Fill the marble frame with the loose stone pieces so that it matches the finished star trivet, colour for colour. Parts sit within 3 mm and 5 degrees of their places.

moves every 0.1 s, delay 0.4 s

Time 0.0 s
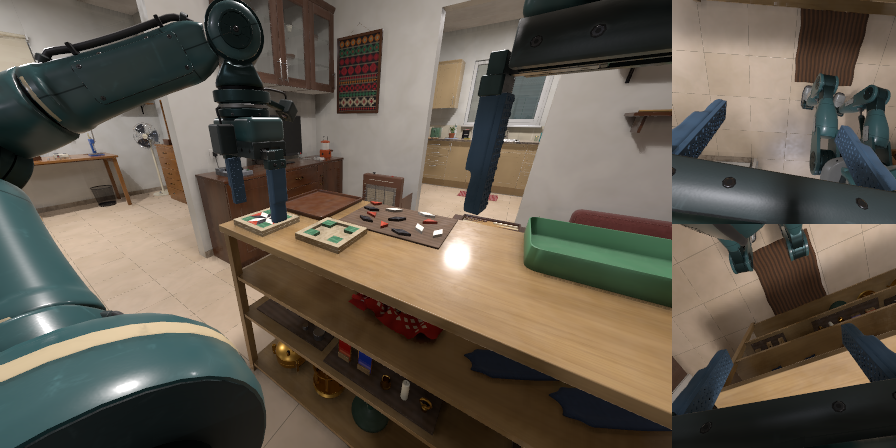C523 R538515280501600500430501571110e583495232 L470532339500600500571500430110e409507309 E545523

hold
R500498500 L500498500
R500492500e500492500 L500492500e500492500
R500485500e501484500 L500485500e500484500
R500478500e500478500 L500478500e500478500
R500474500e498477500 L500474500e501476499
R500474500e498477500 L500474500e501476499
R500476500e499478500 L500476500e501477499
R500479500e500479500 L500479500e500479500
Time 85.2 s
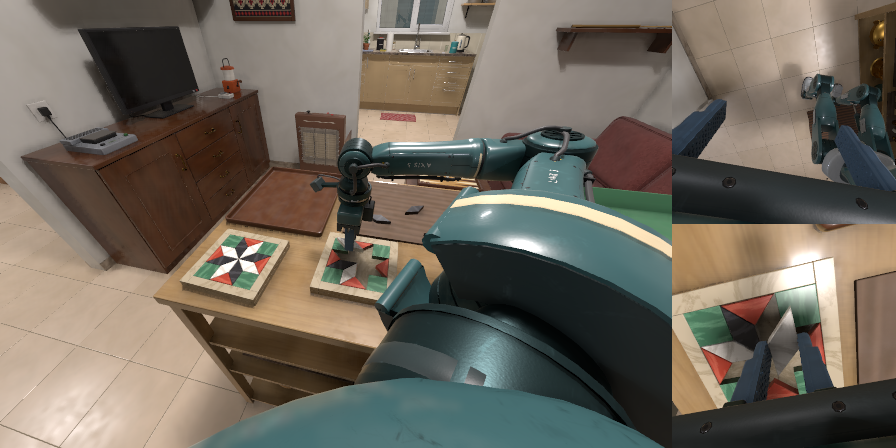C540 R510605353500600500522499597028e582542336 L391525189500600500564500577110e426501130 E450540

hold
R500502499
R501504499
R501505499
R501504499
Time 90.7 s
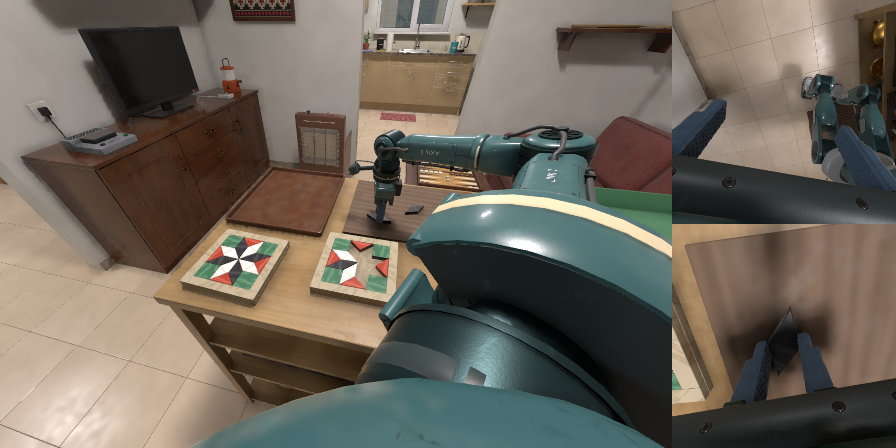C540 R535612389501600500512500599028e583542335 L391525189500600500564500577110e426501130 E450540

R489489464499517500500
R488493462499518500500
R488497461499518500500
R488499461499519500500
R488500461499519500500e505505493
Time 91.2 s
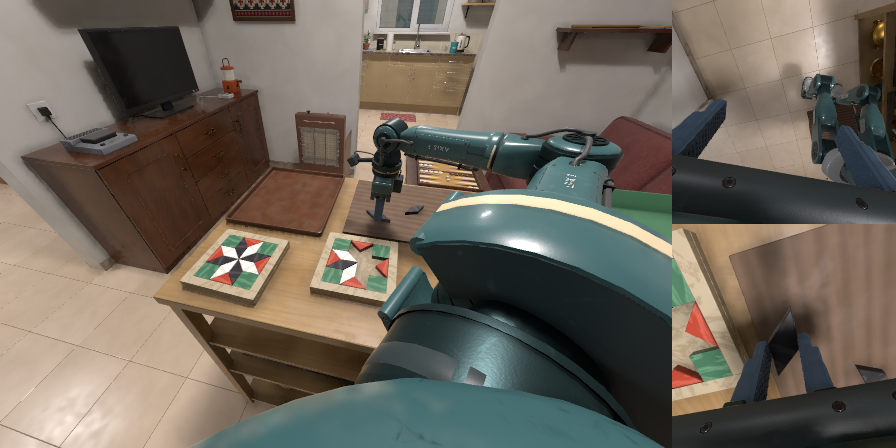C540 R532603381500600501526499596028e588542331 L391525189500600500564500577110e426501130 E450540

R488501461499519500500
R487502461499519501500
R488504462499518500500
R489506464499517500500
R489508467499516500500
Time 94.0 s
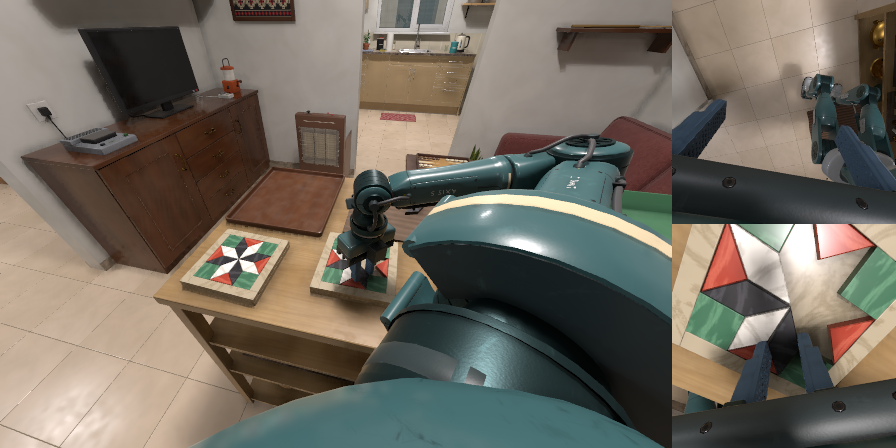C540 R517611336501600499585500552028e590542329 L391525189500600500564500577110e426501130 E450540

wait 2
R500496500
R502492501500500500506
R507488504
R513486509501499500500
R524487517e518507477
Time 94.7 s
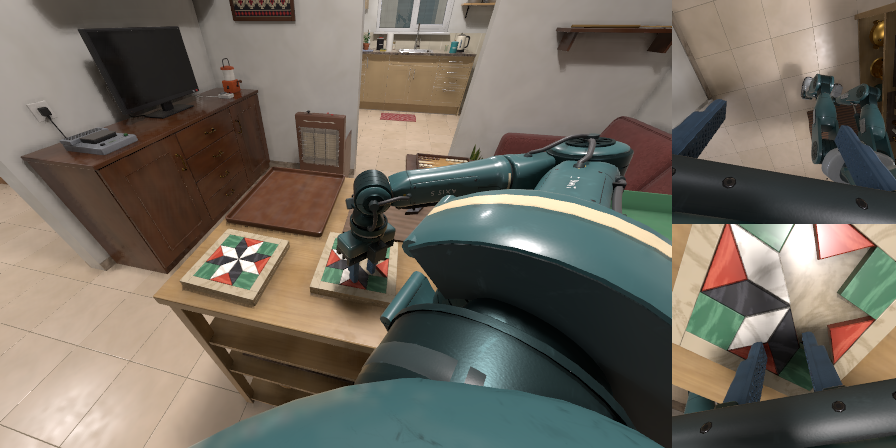C540 R517611336501600499585500552037e590542329 L391525189500600500564500577110e426501130 E450540

R534489524500498500500
R540492527500497501500
R543495529500497500500
R544498530500497500500e513502476
R544499530e510503480
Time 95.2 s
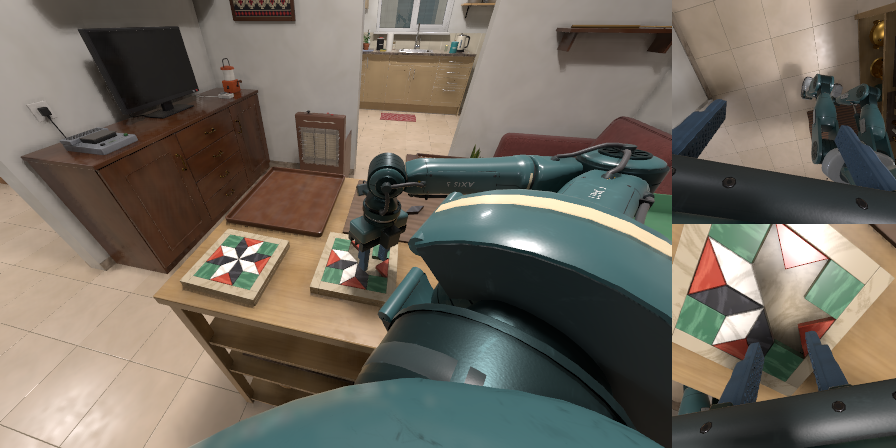C540 R523605340501600500585499553043e595543323 L391525189500600500564500577110e426501130 E450540

R543500530501498499500e508503484
R543500530501497499500e505502489
R544500530501497500500e502500494
R544500529501497500500e501499497
R544502529501497499500e500500500
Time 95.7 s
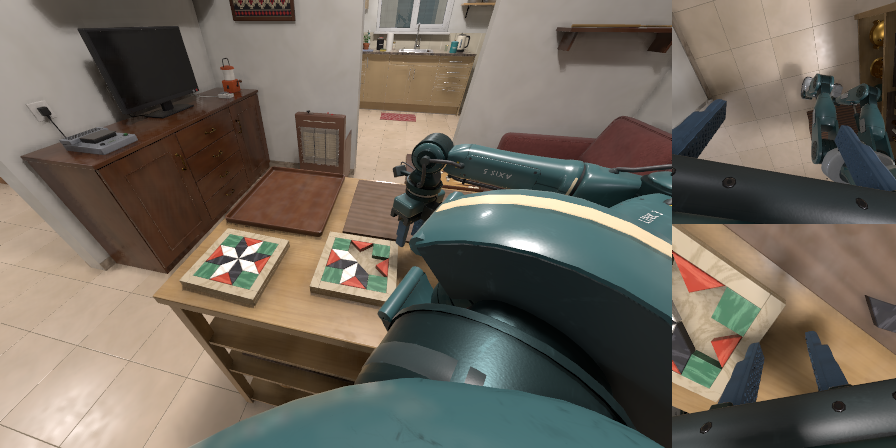C540 R548602356500600499582501557043e604545308 L391525189500600500564500577110e426501130 E450540

R543504529501497499500e498500505
R541507529e497500507
R537510526500498499500e495500511
R528513520501498499500
R519514514
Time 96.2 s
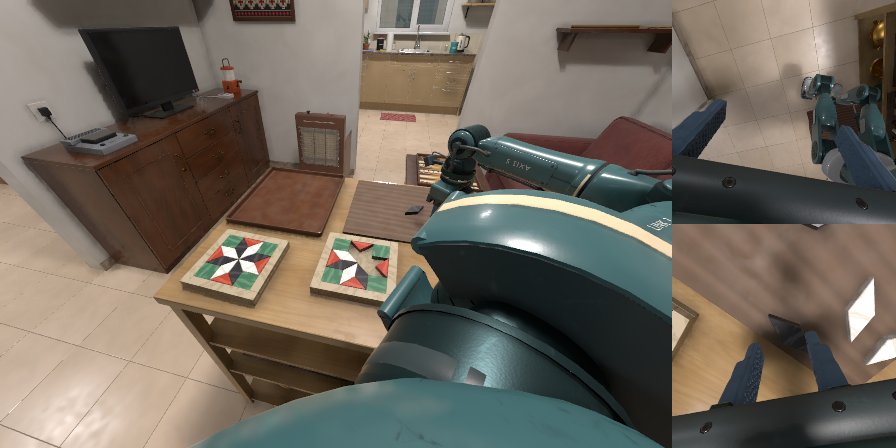C540 R572603372500600500579500562043e605545305 L391525189500600500564500577110e426501130 E450540

R509509507
R502504502500499500500
hold
hold
R499500502
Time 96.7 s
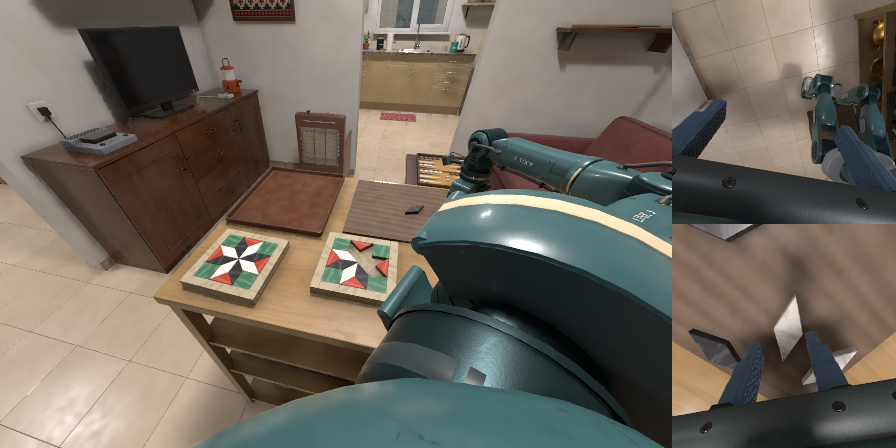C540 R587609382500600500577500564043e603545309 L391525189500600500564500577110e426501130 E450540

R499501504
R499502505
R499503504
R500505502
R500506501500500500494
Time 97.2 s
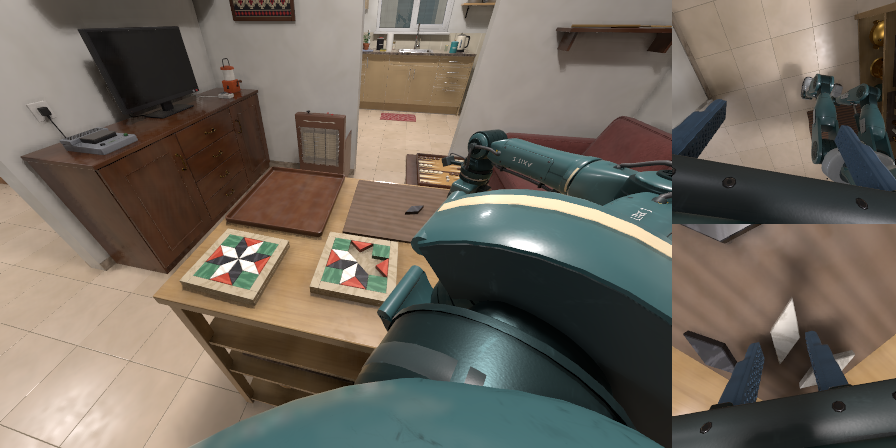C540 R587609383500600500577500564043e603545310 L391525189500600500564500577110e426501130 E450540

R500506500
R500505500
R500503500
hold
hold
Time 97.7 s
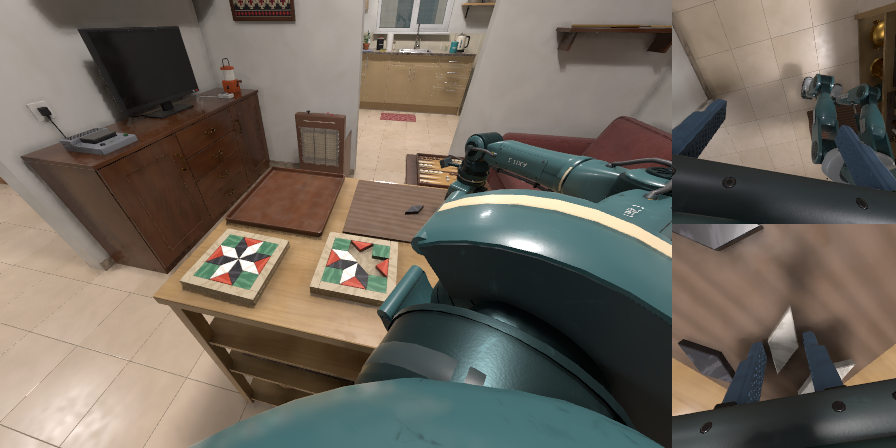C540 R587611384500600500576500564037e602545312 L391525189500600500564500577110e426501130 E450540

R500500500500500500483
hold
hold
hold
hold
hold
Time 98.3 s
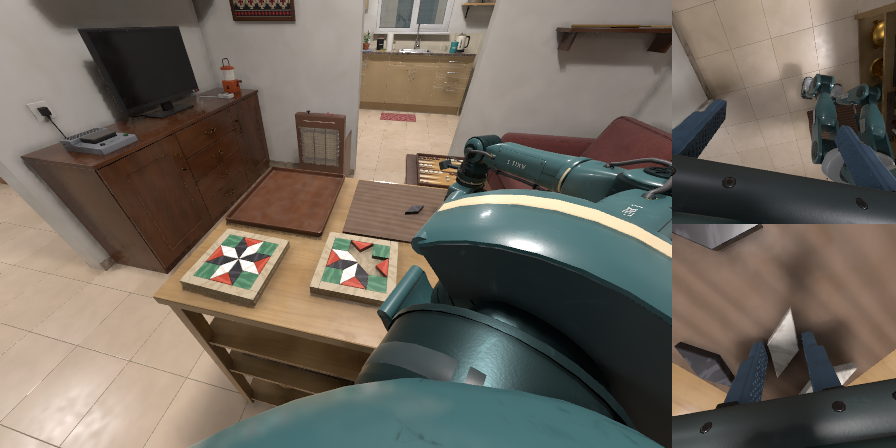C540 R587612384500600500576500564031e602545312 L391525189500600500564500577110e426501130 E450540

R500495500
R499490499
R494484495500498500500
R486481490500496500500e504501492
R474481481500493500500e505502490
R464484474500490500500e505499490
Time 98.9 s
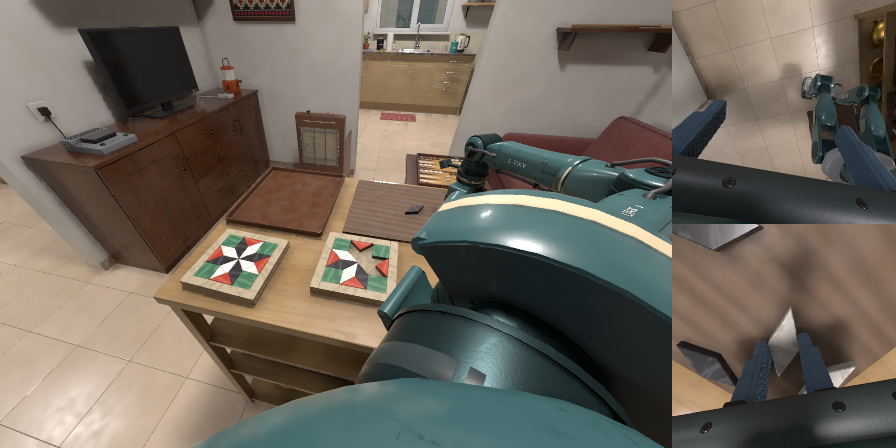C540 R587612384500600500576500564028e602545312 L391525189500600500564500577110e426501130 E450540

R458489470499488500500e504500491
R455493468499487500500e503499494
R454497467499486500500e502500496
R454499467499486500500e500500501
R453499468499487501500e497498507
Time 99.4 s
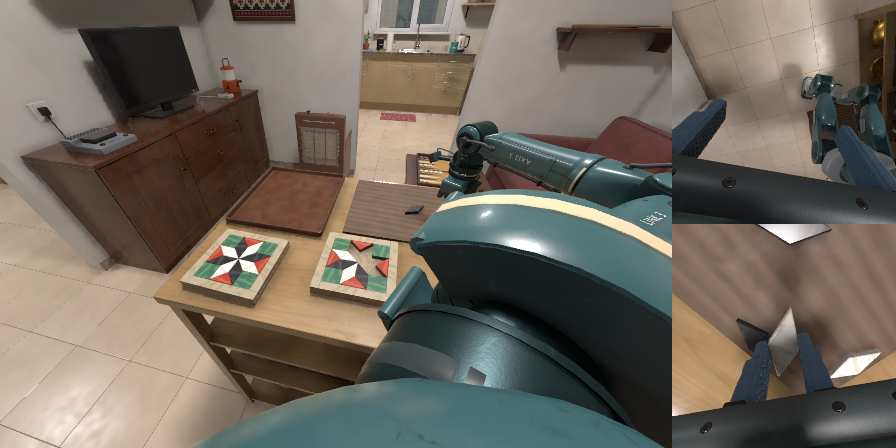C540 R575602375501600501568499573028e604545307 L391525189500600500564500577110e426501130 E450540

R453501467499487501500e496498510
R453502467500487501500e493499514
R454504467500487500500e491498519
R457506469499487500500e487497524
R461509471499488500500e484497526
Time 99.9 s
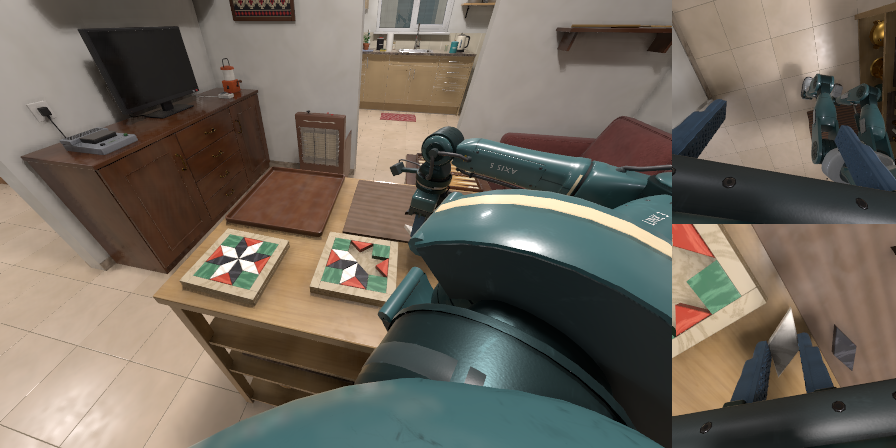C540 R550601359501600500548500588028e605544307 L391525189500600500564500577110e426501130 E450540

R469511478499491501500e485499522
R480512485499495501500
R491509493500498500500
R497505498500499500500
hold
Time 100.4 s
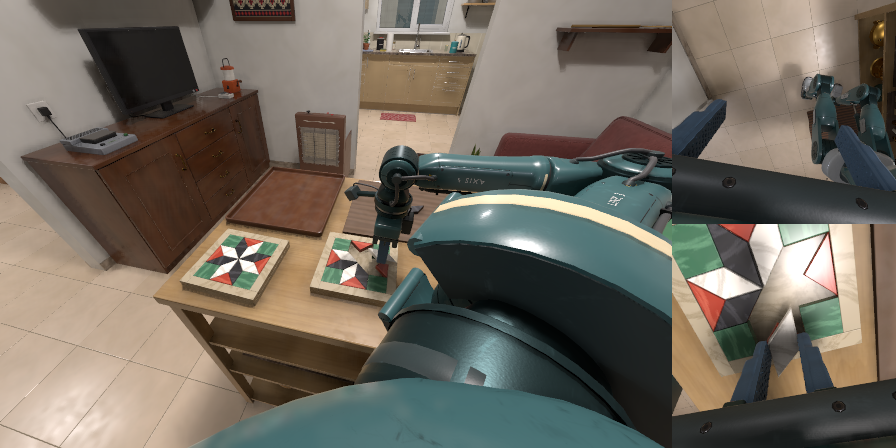C540 R529603344501600500528499596028e599543318 L391525189500600500564500577110e426501130 E450540

R500501501
hold
hold
R500501500
R500503500
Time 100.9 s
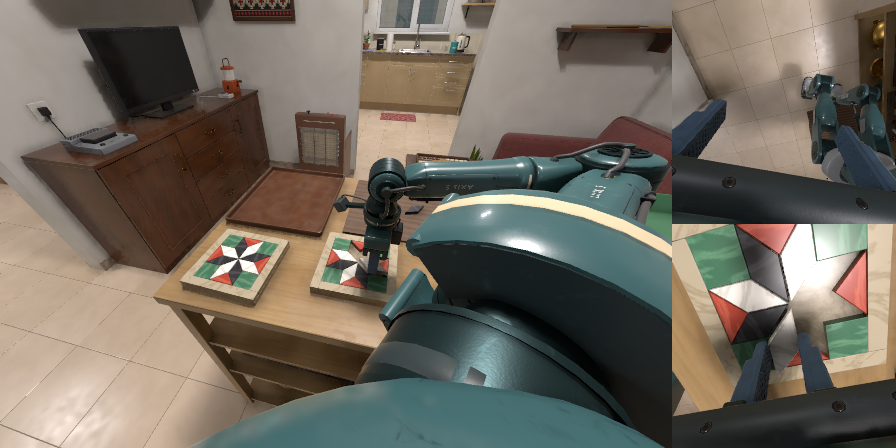C540 R523607340500600500523500597028e595543323 L391525189500600500564500577110e426501130 E450540

R500504500
R500504500
R500505500
R500505500
R500504499
R501502499
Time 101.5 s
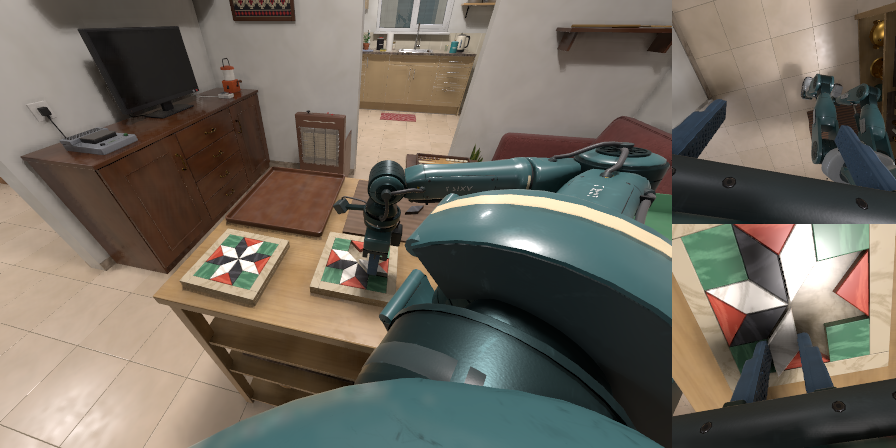C540 R524609340500600500523500597028e595543323 L391525189500600500564500577110e426501130 E450540

hold
R500500500
hold
hold
R500500500500500500514
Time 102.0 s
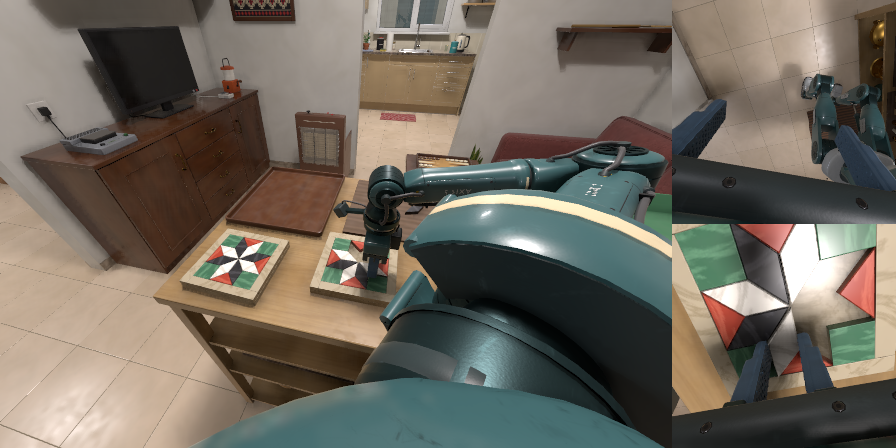C540 R524611340500600500523500597028e595543323 L391525189500600500564500577110e426501130 E450540

R500500500500500500509
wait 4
R500496500
R501492501500500500506
R505488506500499500500
R509487513500498500500
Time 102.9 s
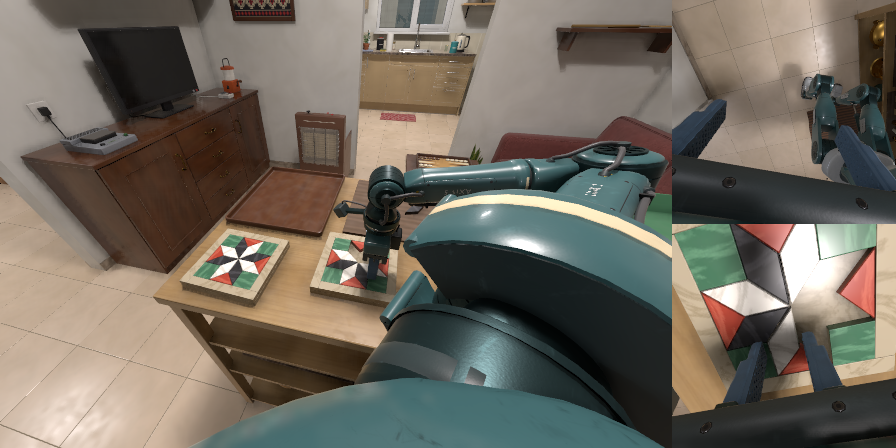C540 R524611340500600500523500597037e595543323 L391525189500600500564500577110e426501130 E450540

R516487524500496500500
R523489534501495500500
R527492540501494500500e506502491
R529495542500493500500e503504495
R529498543500493500500e501502499
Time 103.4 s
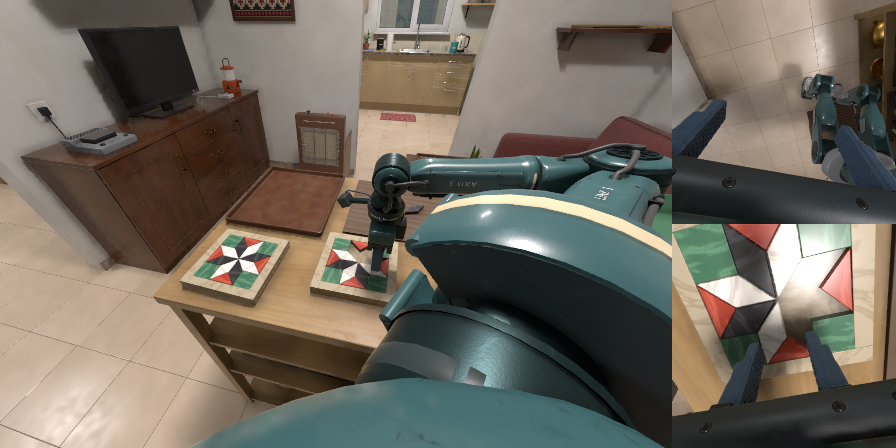C540 R526606344500600500521500598043e597543321 L391525189500600500564500577110e426501130 E450540

R529500542501493500500e498501502
R529500543501493499500e497500505
R530500544501493499500e494498509
R529502543501493499500e493499510
R529503543501493500500
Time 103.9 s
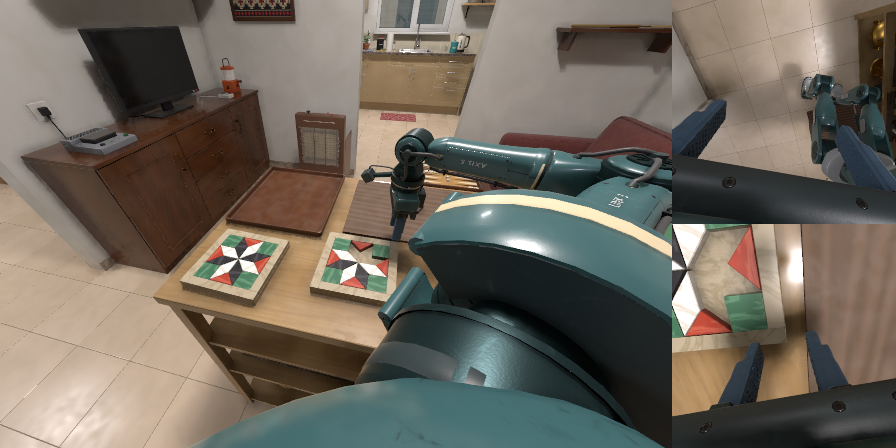C540 R541602365500600499510501600043e599543317 L391525189500600500564500577110e426501130 E450540

R527507541501493500500
R525511538501494499500
R519513529501495499500
R513514519
R507509509
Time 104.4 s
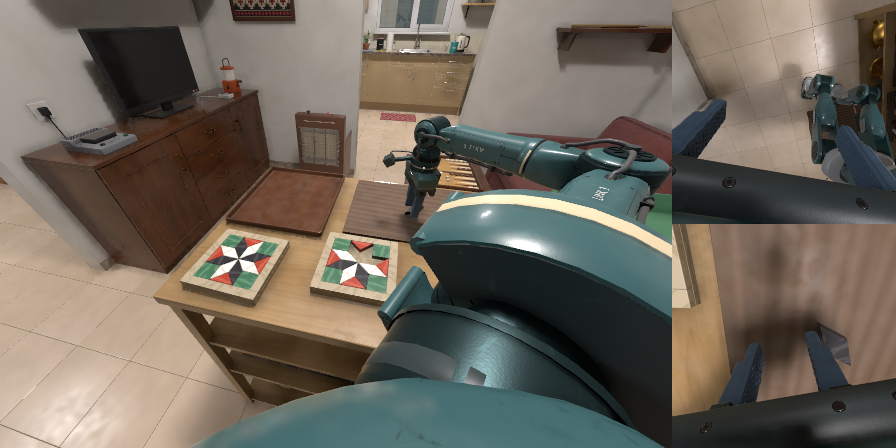C540 R556603385500600499498501600043e595543323 L391525189500600500564500577110e426501130 E450540

R502504503501499500500
R500501500
hold
R499500501
R498503503500501500500
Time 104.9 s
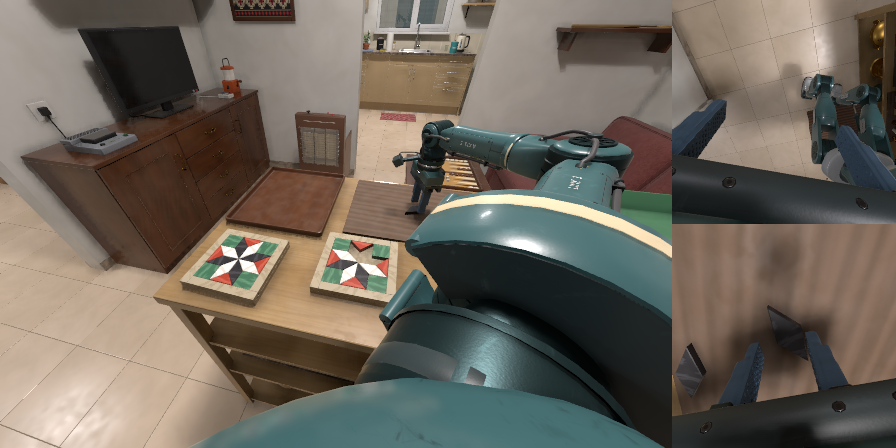C540 R565609398500600500491500600043e590542329 L391525189500600500564500577110e426501130 E450540

R498507504
R498508504
R499507502500500500494
R499505500
R500503500
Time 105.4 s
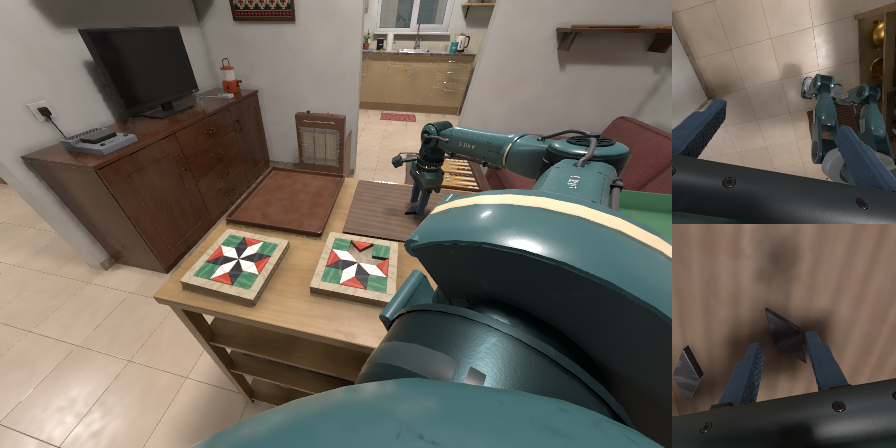C540 R565610399500600500490500600043e589542330 L391525189500600500564500577110e426501130 E450540

hold
hold
R500500500500500500483
hold
hold
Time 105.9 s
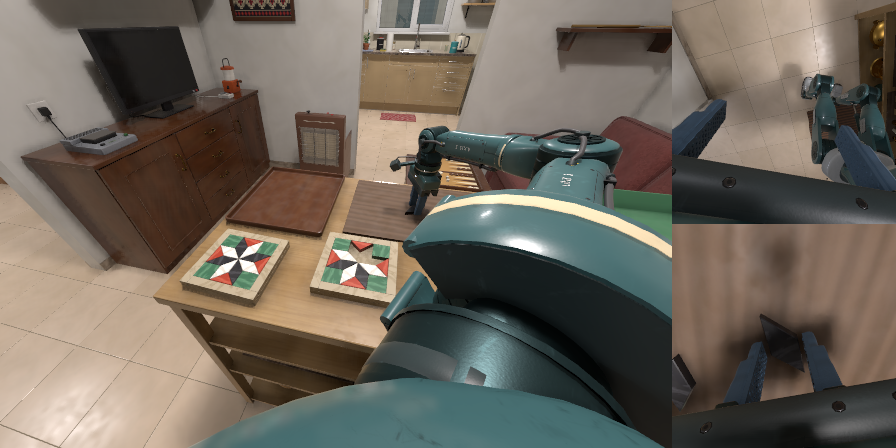C540 R564613400500600500491500600037e588542331 L391525189500600500564500577110e426501130 E450540

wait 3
R500495500500500500490
R499489499500501500500
R495484493
R490481485500502500500
R482481474500505500500e512505486
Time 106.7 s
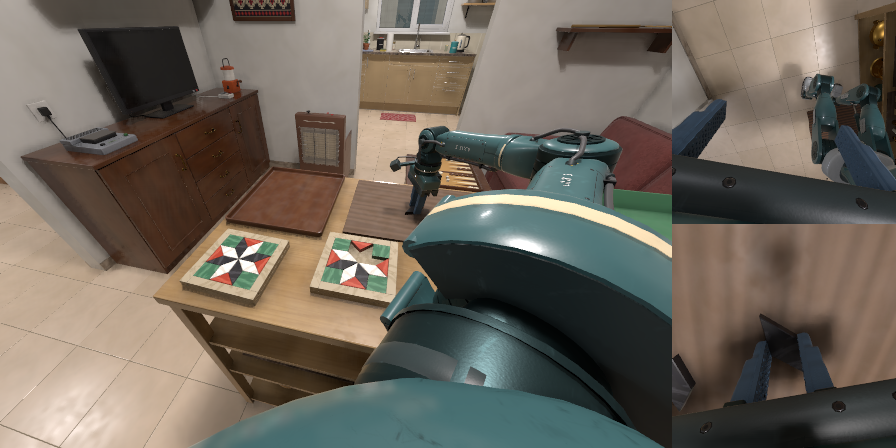C540 R564613400500600500491500600028e588542331 L391525189500600500564500577110e426501130 E450540

R475483464499507500500
R469488458499507500500
R468493455499507500500
R467497454499508501500
R467500454499508501500e505504492
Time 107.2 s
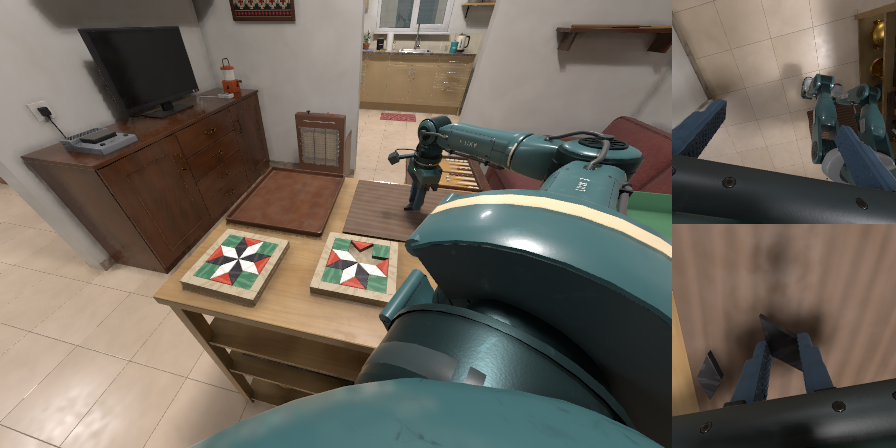C540 R560605394500600501495499600028e592542327 L391525189500600500564500577110e426501130 E450540

R467502454499508500500
R467504454499508500500
R468507455498508500500
R471509459498507501500
R478511469499505501500
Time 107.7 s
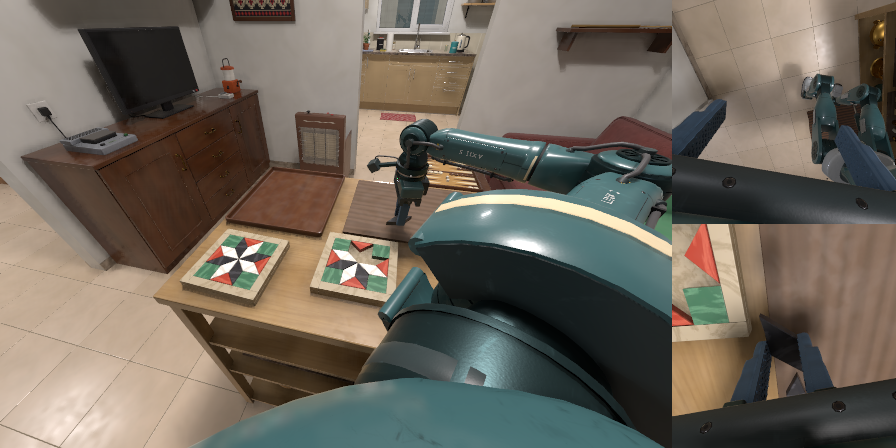C540 R543601371500600501509499600028e597544320 L391525189500600500564500577110e426501130 E450540

R486512480499503500500
R493509490
R497506497e500502501
Re500504500
hold
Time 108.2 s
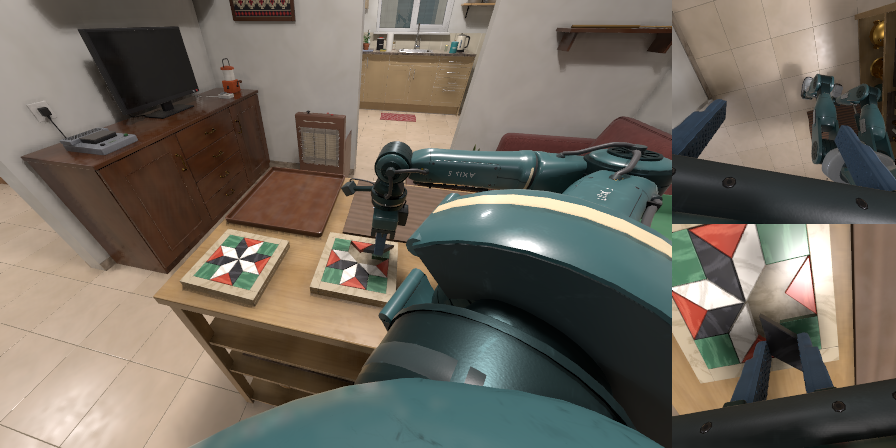C540 R528604351500600500521500598028e596543322 L391525189500600500564500577110e426501130 E450540

hold
hold
R500501500
R499503500
R499504499
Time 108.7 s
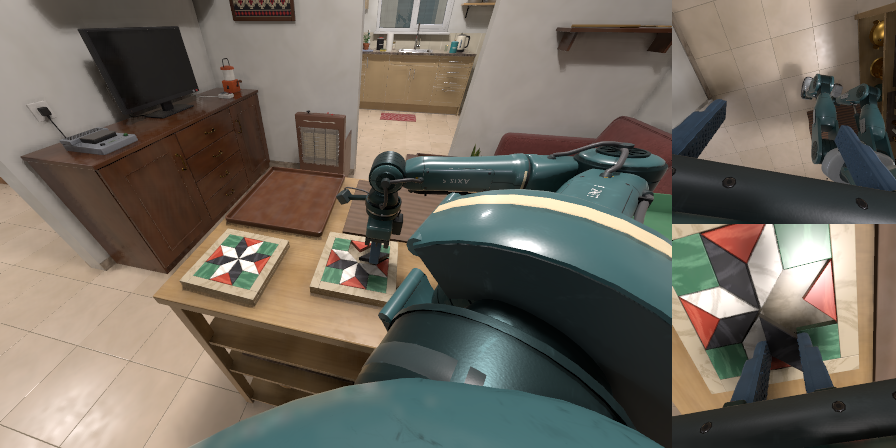C540 R525607347500600500523500597028e595543323 L391525189500600500564500577110e426501130 E450540

R500504499
R500504500
R500505501
R500504500
R501503500
hold
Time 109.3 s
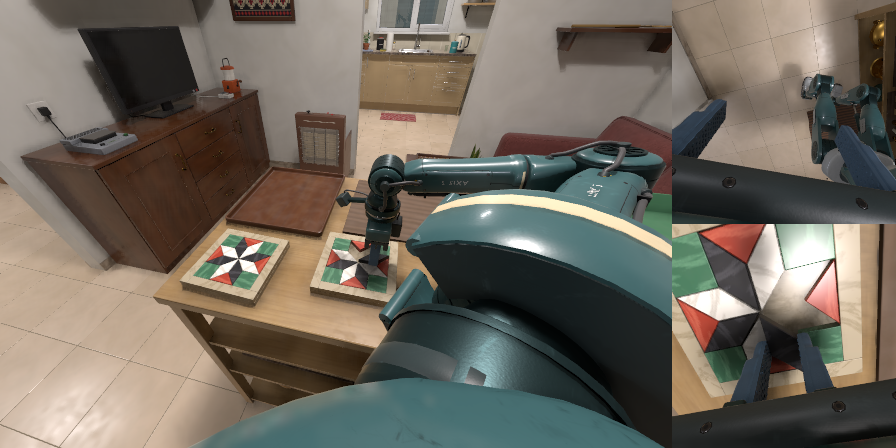C540 R525609347500600500523500597028e595543323 L391525189500600500564500577110e426501130 E450540

hold
hold
R500500500500501500514
R500500500500501500509
hold
hold
